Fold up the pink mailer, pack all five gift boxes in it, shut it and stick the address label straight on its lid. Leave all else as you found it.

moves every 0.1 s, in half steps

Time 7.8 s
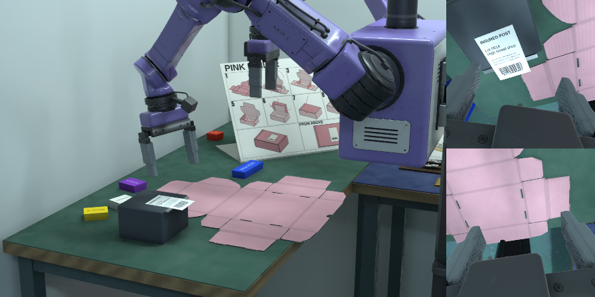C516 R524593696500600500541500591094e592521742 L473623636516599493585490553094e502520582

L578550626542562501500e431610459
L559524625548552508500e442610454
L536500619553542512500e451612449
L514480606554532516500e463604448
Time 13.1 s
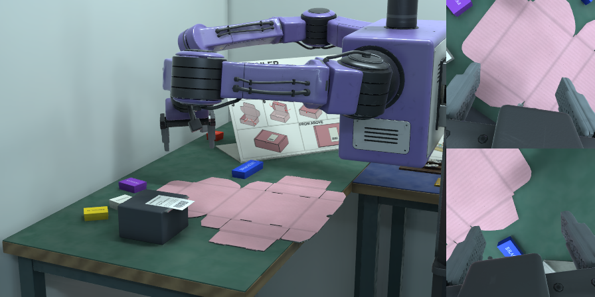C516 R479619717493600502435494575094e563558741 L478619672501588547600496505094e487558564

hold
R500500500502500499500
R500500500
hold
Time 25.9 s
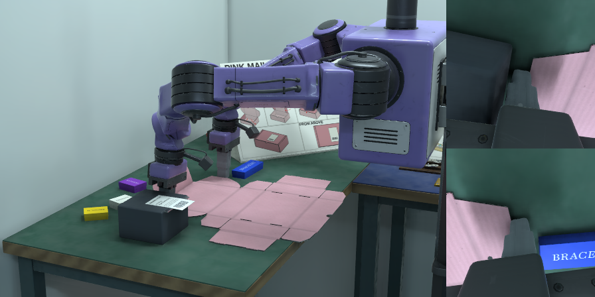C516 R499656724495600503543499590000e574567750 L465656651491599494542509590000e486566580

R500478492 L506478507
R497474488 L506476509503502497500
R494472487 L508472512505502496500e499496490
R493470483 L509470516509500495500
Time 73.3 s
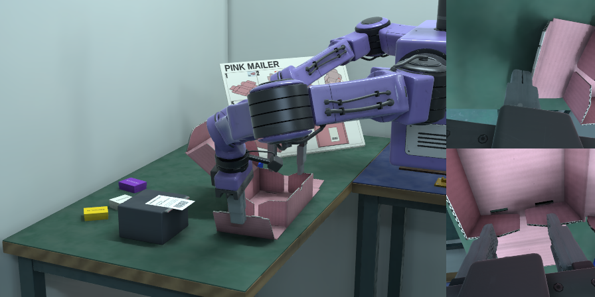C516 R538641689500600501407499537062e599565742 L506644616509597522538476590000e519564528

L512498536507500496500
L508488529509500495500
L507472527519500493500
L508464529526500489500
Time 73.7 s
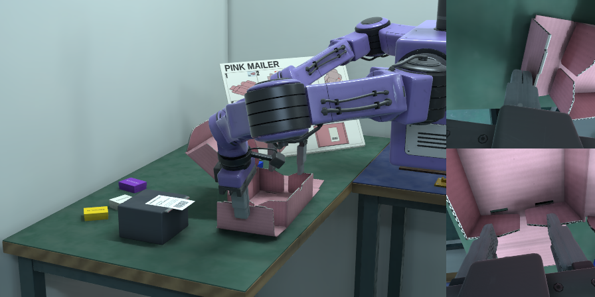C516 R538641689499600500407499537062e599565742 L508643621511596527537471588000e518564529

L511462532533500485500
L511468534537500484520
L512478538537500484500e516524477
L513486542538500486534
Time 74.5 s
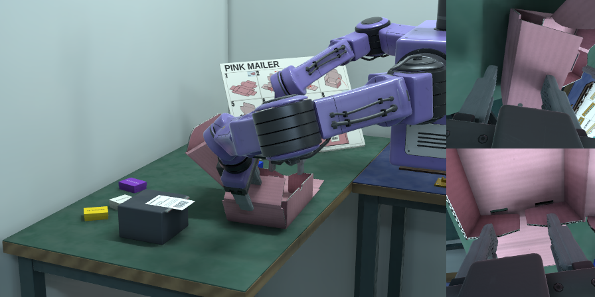C516 R538641689499600501407499537062e599565742 L514637635525576561530434569056e521570525

L522516566514496498500
L518516559506492507500e480506534
L509516541495486518500e483494529
L501518525489480528497e485480527
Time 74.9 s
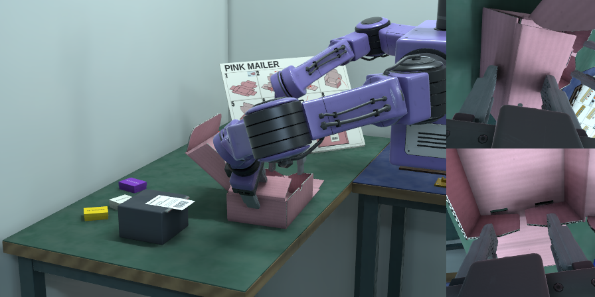C516 R538641689499600500407499537062e599565742 L518639644522573565528431567056e518572530

L492520510482478534500e485476523
L489524507479480539495
L487524506478482539500
L487526506478482541494
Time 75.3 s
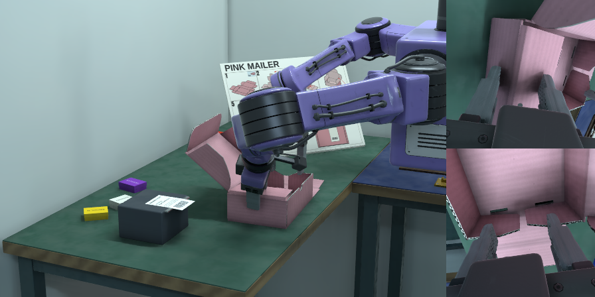C516 R538641689499600501407499537062e599565742 L517642645502580559532443576048e515569535

L485526504478482541500
L485526506479484543495
L485526504479486543500
L485526504479488543494e484526564
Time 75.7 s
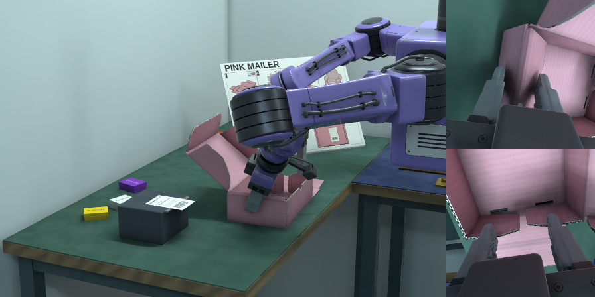C516 R538641689499600501407499537062e599565742 L515645645474585547536464586038e512570543

L486522502477490544500
L485524504477492544494
L486524504474494542500
L486524504473496538490
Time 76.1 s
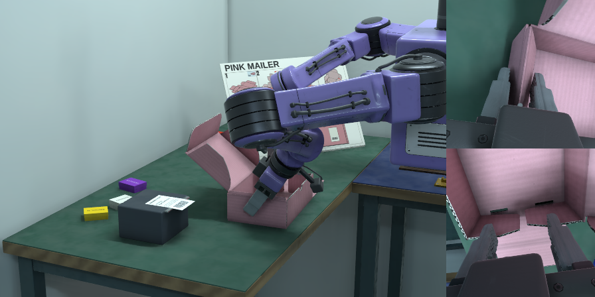C516 R538641689499600501407499537062e599565742 L514649645452581534539485591028e510573554

L489518497476498527490
L489518497484500517490
L491516496491500506490
L492514500495500504492
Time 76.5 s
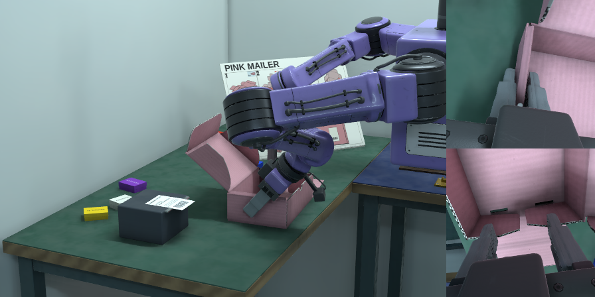C516 R538641689499600501407499537062e599565742 L513649644441576526539499592015e509574561

L492514502496498501493
L492514502498498501496
L492518502
L492524502
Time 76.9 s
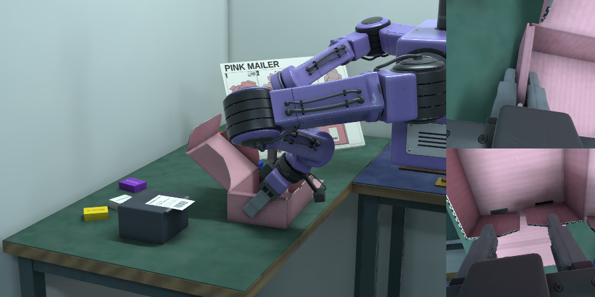C516 R538641689499600501407499537062e599565742 L513650643440576526539499592014e509575561

L492530502498500499500
L494532502
L494532502
L494532502
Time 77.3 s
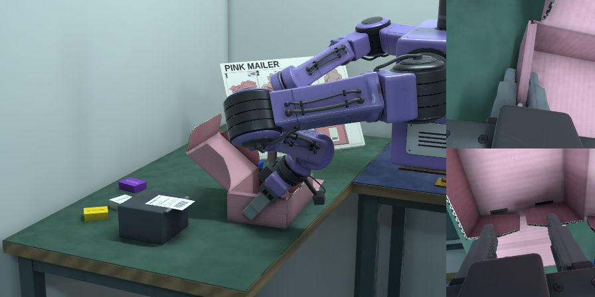C516 R538641689499600501407499537062e599565742 L512651643440576525539499592014e510575562

L495534504
L495532504
L495532504
hold
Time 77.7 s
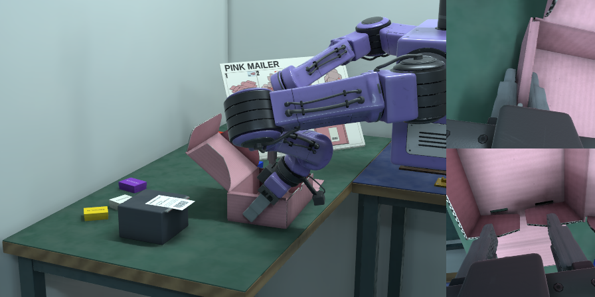C516 R538641689499600501407499537062e599565742 L513652643442578524538500592014e510575562

hold
L493524504501502504500
L493524504
hold
R504512505496506501500
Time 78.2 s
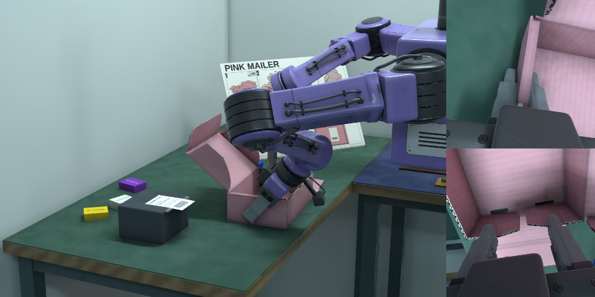C516 R538641689499600501407499538062e599565742 L513653643442578524538500592014e510575562

R503482512490512503500e528500513
R506466521488524503500e543492521
R507462533490534503500e549486520
R507474542496542501500e542488518
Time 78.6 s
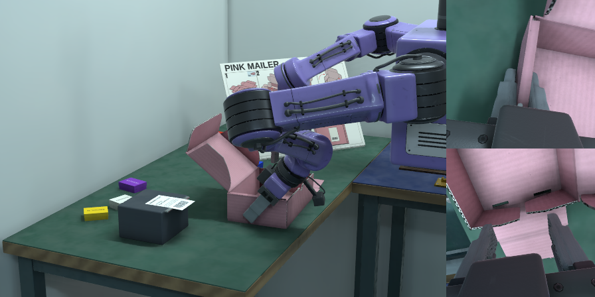C516 R540636692497600496413500550064e605564745 L513653643442578524539500592014e510575562

R508490545499546498500
R508500545501546498460
R510504545501546498460
R512508544501548498460
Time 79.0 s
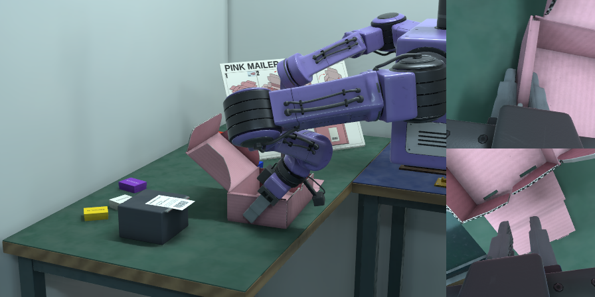C516 R542635699497600497429500571023e610563747 L513653643442578524539500592014e510575562

R512510544501548496477
R512512544503548495500
R510514543503546495500
R510516543501546498500e522506504
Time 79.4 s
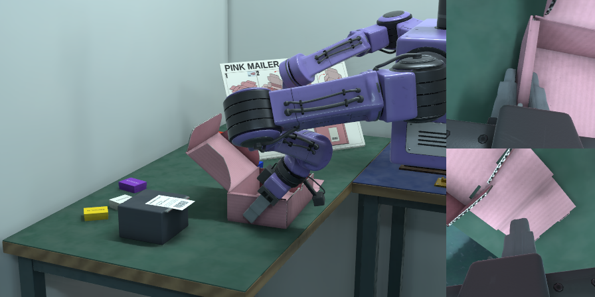C516 R544637705498600499448500585000e614562748 L513653643442578524539500592014e510575562

R509518541501546498500e524510506
R512518542501546498500
R511520541501546498500
R511522539499548498500
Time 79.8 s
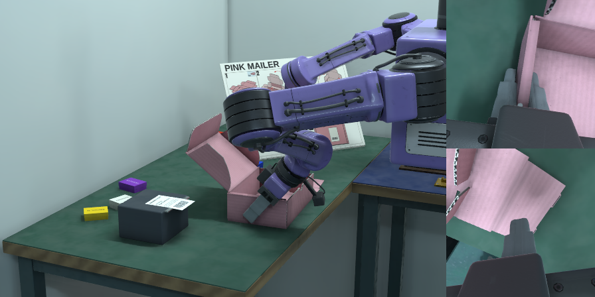C516 R547639712499600500475500597000e619563749 L513653643442578524539500592014e510575562

R510524537500548500500
R511526539500546500500
R510528537500546500500
R510530537499546498500
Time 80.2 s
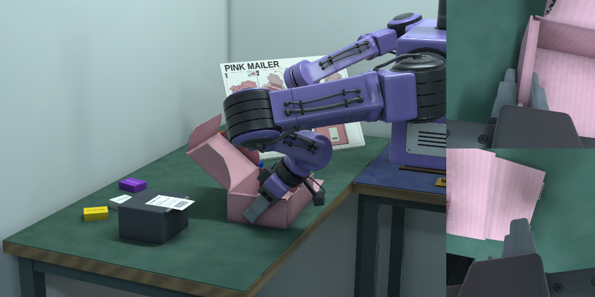C516 R549643717499600500502500600000e622563749 L513653643442578524539500592014e510575562

R510532537499548498500
R510534537499546498500
R510538537500546500500
R508544531500540500500e513514501
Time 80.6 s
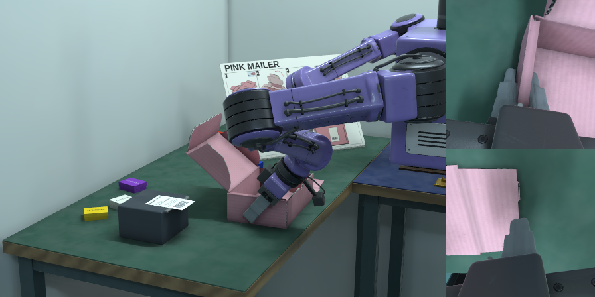C516 R551648723500600500528500596000e625564749 L513653643442578524539500592014e510575562

R504550522500532500500e506518500
R501548512
R498534507500510500500
hold
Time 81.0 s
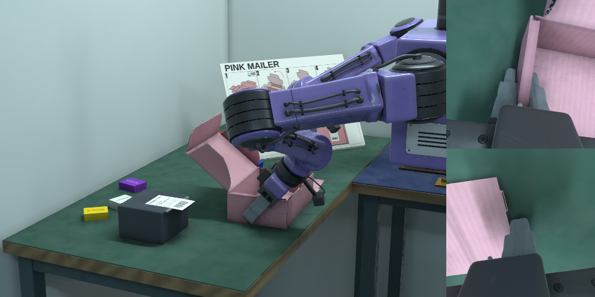C516 R552655725500600500539500592000e625567749 L513653643442578524539500592014e510575562

hold
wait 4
R494504502
hold
hold
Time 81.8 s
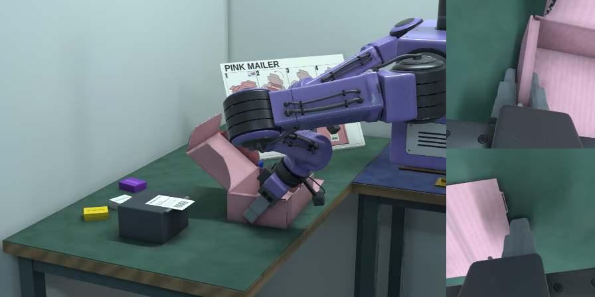C516 R552655725499600500539500592000e625567749 L513653643442578524539500592014e510575562

R497504503
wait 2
R496508501498498499500
R494512500
R494514500
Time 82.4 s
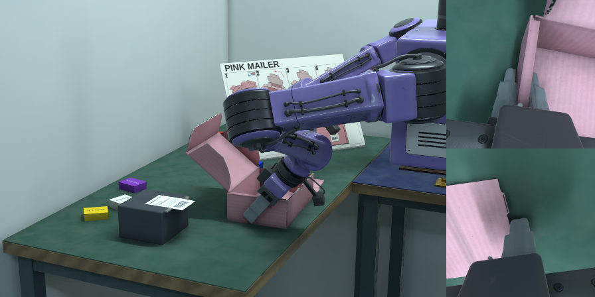C516 R552656724500600500539501592000e624567749 L513653643442578524539500592014e510575562

R493512498499498498500
R495510497
R495508497
R496506499
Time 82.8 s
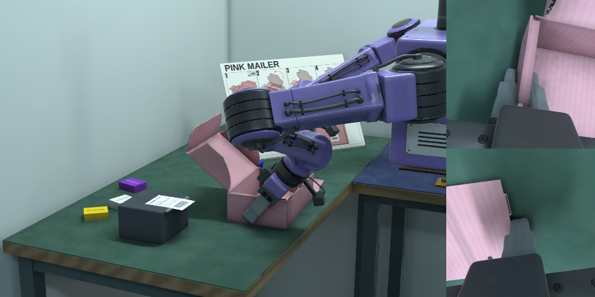C516 R552657724500600500538500593000e623567749 L513653643442578524539500592014e510575562

R495506497
hold
R495504497
R496500499
R496496499
R495490497
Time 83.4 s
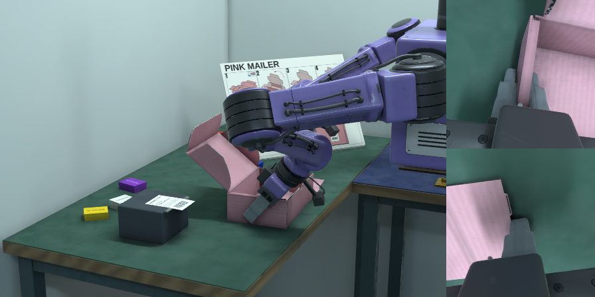C516 R552656724500600500538500593000e623567749 L513653643442578524539500592014e509575562

R495484497
R495480495
R493476496
R492474492
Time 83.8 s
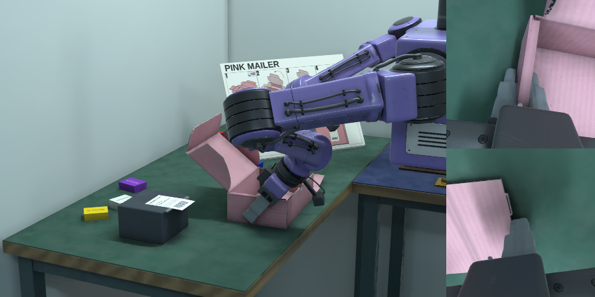C516 R551653723501600500538500592000e623566749 L513653643442578524539500592014e510575562

R491472490
R489468484491500505500
R486468481481500507500
R484472473472500512500
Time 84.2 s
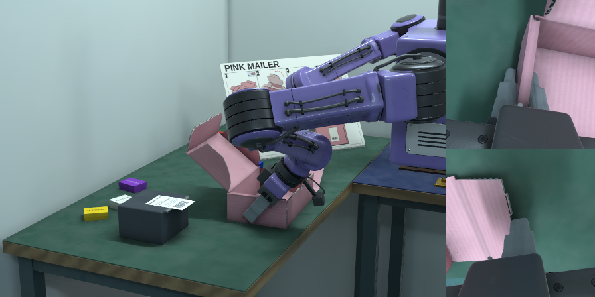C516 R551647721498600495538505592000e625564749 L513653643443578524539500592014e510575562

R481478468468498513500
R479486462468498513500
R479496462470498510500
R478506458e498516499
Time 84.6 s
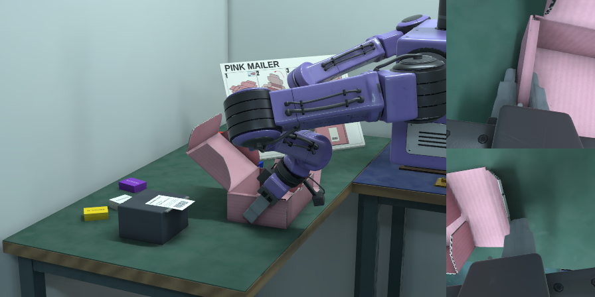C516 R548645716492597479537523590000e629565750 L513653643443578524539500592014e509575562

R479508462486500504500e492512500
R483500467490500503500
R485488477489500505500
R486472479481500507500
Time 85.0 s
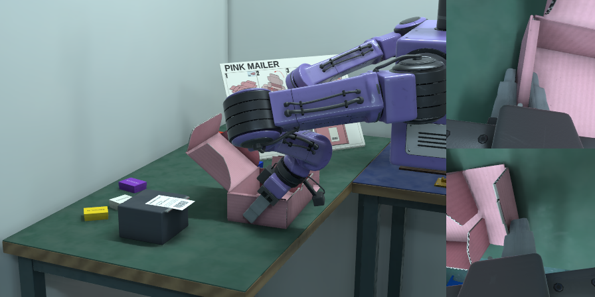C516 R546644710489596473536529589000e627566750 L513653643443578524539500592014e509575562

R485464477474500511500
R484464471466500513500
R483468469462500514520
R481478468462500514500
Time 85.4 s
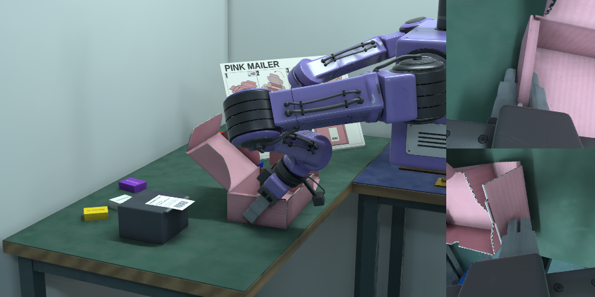C516 R544638705483589457533547582017e631566750 L513653643443578524539500592014e510575562

R480488464462500514540
R475498455464500514500
R473508445466500513514
R471514438470500510500
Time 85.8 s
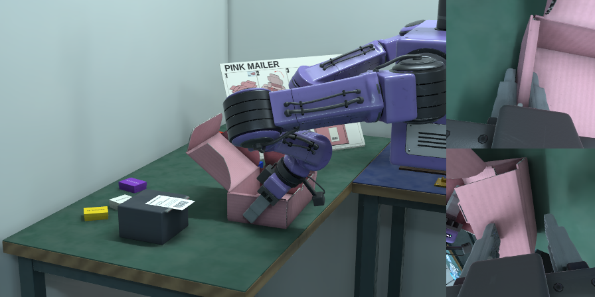C516 R541637698476577440529564571056e631568750 L513653643443578524539500592014e509575562

R470516436477500508500
R471516438488504509500
R471516446500508508500e477510498
R478518466515514510500e489504499
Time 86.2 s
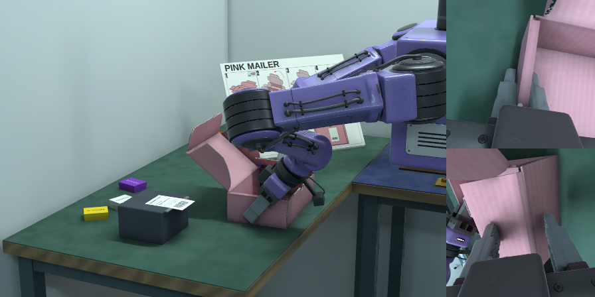C516 R536639688470571437527570566056e627570749 L513653643443578524539500592014e509575562

R482518486528520511497
R487520499537522513500
R487522506541520514493
R488526508543518513500
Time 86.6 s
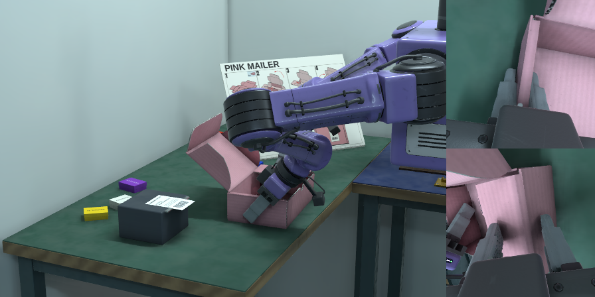C516 R535641687459580456531557576048e626569749 L513653643443578524539500592014e509575562

R487526506545518513494
R488526508545516513500
R488526508545516515495
R486526510545514515500
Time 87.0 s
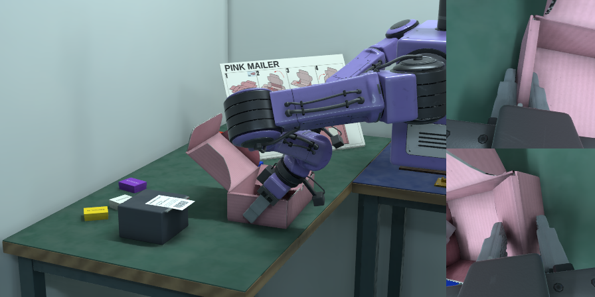C516 R535645688450585482535539586038e622568749 L513653643443578524539500592014e509575562

R484528511546512516494e456532489
R487526512546510516500e453532488
R486526510545508515494
R488524509547506512500
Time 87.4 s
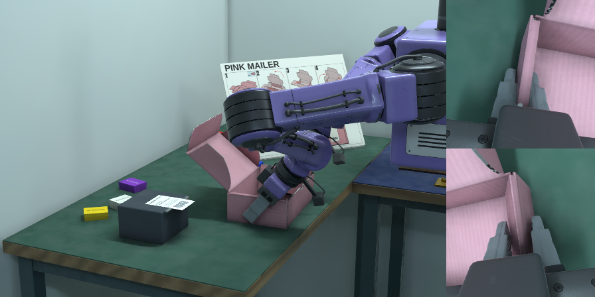C516 R533648689443582507537518591028e614572747 L513653643443578524539500592014e509575562

R488524508544504509490
R493520512535502505473
R493518512521500501500
R492518508510500499500
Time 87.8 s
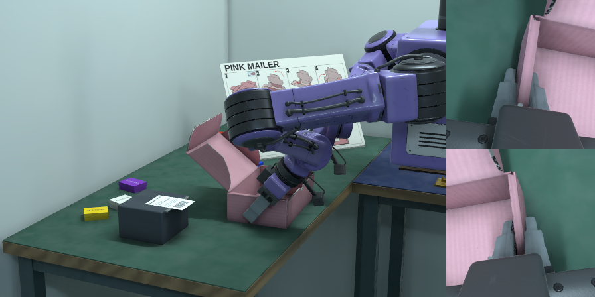C516 R534649691440577522538502593014e607575745 L513653643443578524539500592014e509575562

hold
hold
R491520506501500498506
R491524505
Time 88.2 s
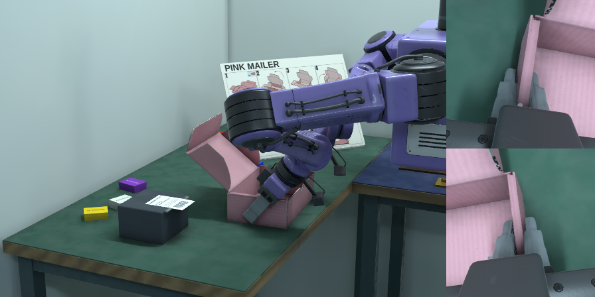C516 R534649691440576523538502593014e607575745 L513653643443578524539500592014e509575562

R491530505501500498500
R493534504
R493536504
R493536504
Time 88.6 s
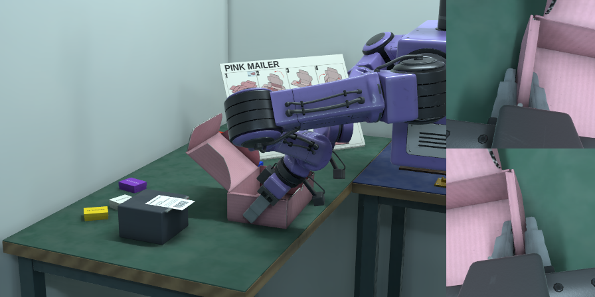C516 R533651691440576524538501592014e606576744 L513653643443578524539500592014e509575562

R495534504
R495534504
R495534504
R492532502
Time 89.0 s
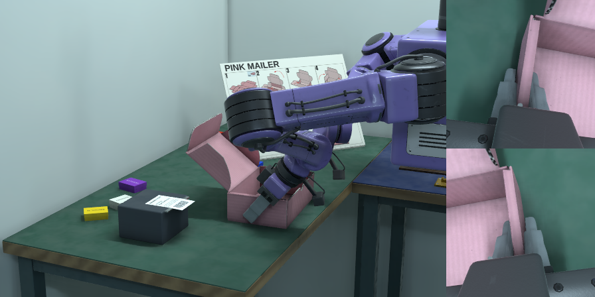C516 R534652691442577525539500592013e605576744 L513653643443578524539500592014e509575562

hold
hold
hold
hold
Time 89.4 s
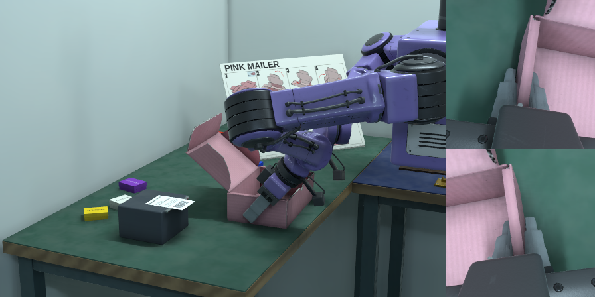C516 R534653691442578524539500592014e605576744 L513653643443578524539500592014e509575562

hold
R495512504501496502510 L495508504502500506510
R497494503500498500500 L497492503501500504500
R504464501495498489500 L502464499496498493500e497478488
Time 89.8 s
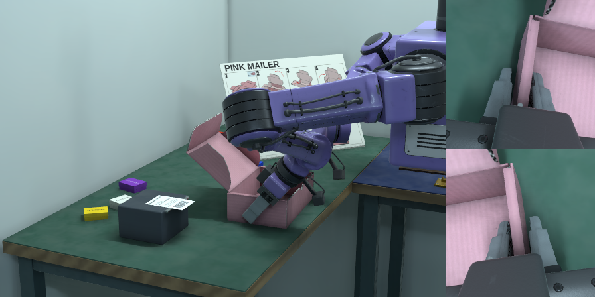C516 R534653691443579523538500592024e605576744 L513653643443579524539500592024e509575562

R513430501491500475500e516454512 L509432495490498480500e497454482
R522404496486498464500 L519408493485498467500e496436476
R525398493484496457500 L528400488483500459500e497434474
R517410502487488458500 L533408483484504457500
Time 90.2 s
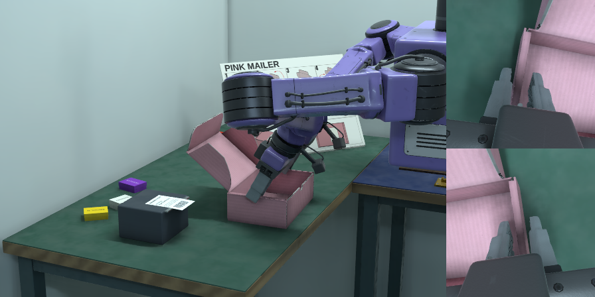C516 R537638691459590517537500593024e608568746 L516638642458589517538500592024e509567559

R506428515489478459500 L532422475488508456500
R494454531495468466500 L536446463494516456500
R484472542497460474540 L539466454501522456496
R478490549501454481500e516502504 L544484447505526459500
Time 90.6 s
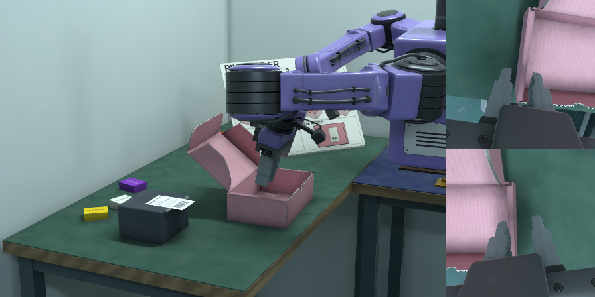C516 R536630696473596508520498598044e611561747 L521630636482597517546493589024e510561549

R475500552503452487500e513510503 L544494442508528461500
R473508553503452489500e509516504 L544500440510528462500
R472508555503452489500 L544502440510530462500e541526408
R472508555503452489500 L543500438510530462500e545524415
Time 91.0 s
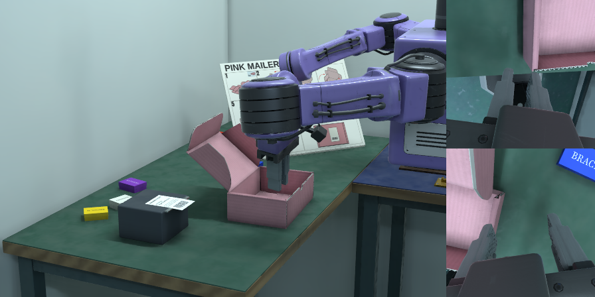C516 R531631705479598503492496600064e613562747 L528629627505597523556478580020e516564533

R472510557504450491500 L543502438510530462500
R474510555504450491500 L543500437510530462500
R474508555506452490500 L543500438510530462500
R474508555506452490500 L543498438510530462500
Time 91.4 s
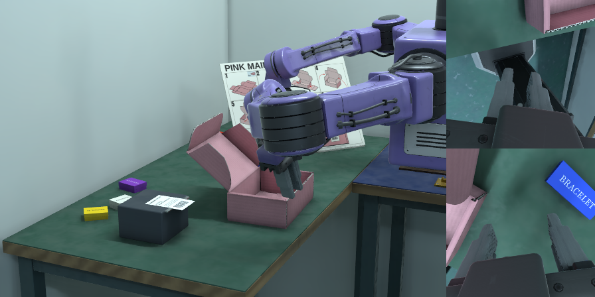C516 R527632714484599499465495593064e612564747 L535629617529592525563461568020e523567521

R472508555506452490500 L543498437511530464500
R472508557503452489500 L543496437511530464500
R472508557503452489500 L539496439511528464500
R474508557503450489500 L530496457507520473500
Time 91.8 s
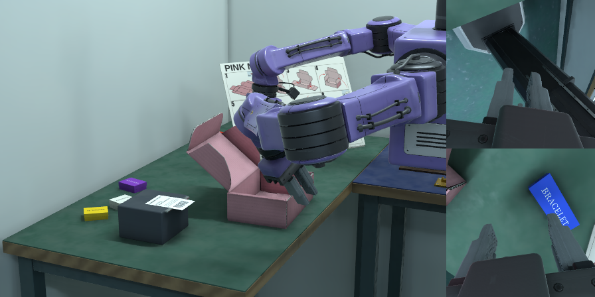C516 R523633722490600498443496582064e607564746 L541629608548584524564447556020e530568513

R474508557506450490500 L516498475504512484500
R472510557506450490500e465514485
R474512557504452491500e465516485
R476526550504458491500e464524483
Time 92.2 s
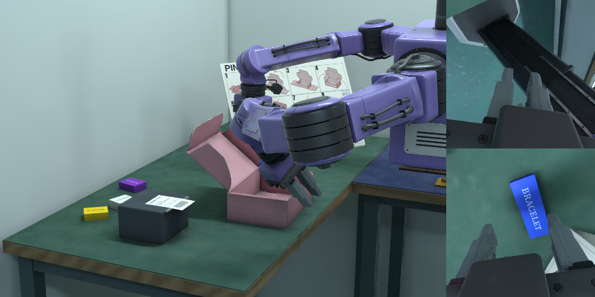C516 R518635732498600498420499560064e602566743 L543629605555580523563442552020e532568512

R481538543504464493500
R486532526
R494520514502488499500
hold
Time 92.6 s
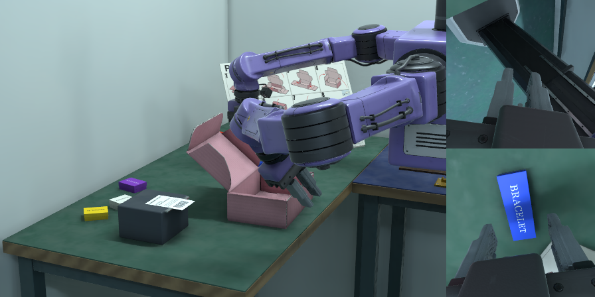C516 R515640737501600499413501549064e598569741 L543629605555580523563442552020e532568512

hold
hold
hold
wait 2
R502498499 L504500499
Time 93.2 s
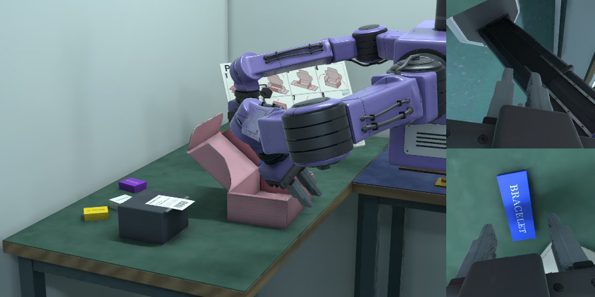C516 R516640737500600499413500549064e598569741 L543629605555580523563442552020e531568512

R503496497 L503500497
hold
hold
hold
R500506500
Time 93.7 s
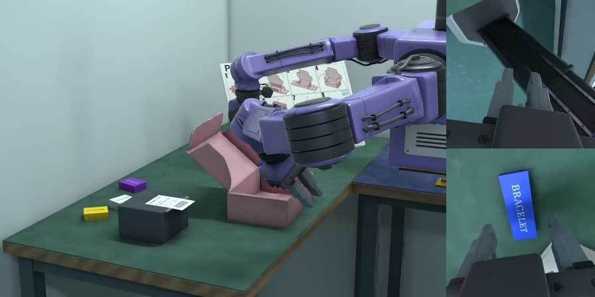C516 R516640736500600499413500549064e598569742 L543629604555580523563442552020e532568511

R502538499500502500500
R501574498502502499500
R501588498
R499578498
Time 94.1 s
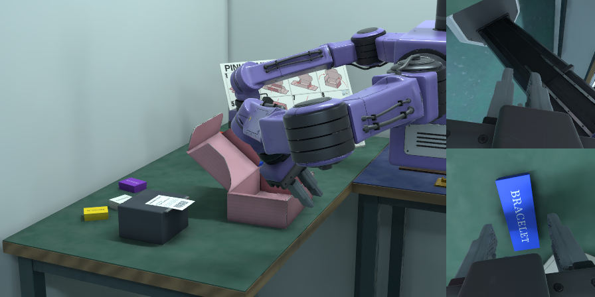C516 R516646736500600500413500550064e597572741 L543629604555580523563442552020e532568511

R500550500e494524493
R502526499e501516498
hold
hold
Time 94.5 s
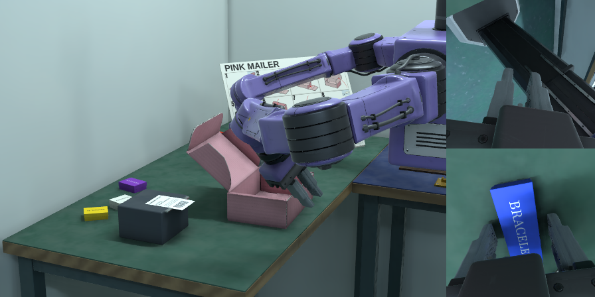C516 R516655736500600500413500550064e596575740 L543629604555580523563442552020e532568511

hold
R500500500500502500471
hold
hold
